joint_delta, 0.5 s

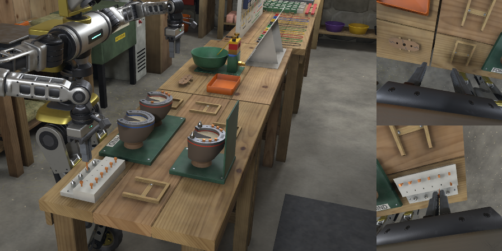R joints 80 103 -90 123 -93 81 23, 277 -436 976, 0 0 -100, -4 -100 0, 5. L joints 134 95 -121 125 -85 103 28, 300 390 1063, 0 0 -100, -7 -100 0, 60. Torso joints 467. Base. Camera 864 -1457 1653, -23 87 -44, 96 27 2

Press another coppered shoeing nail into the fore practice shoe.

R538363610591570630727495 B500500500
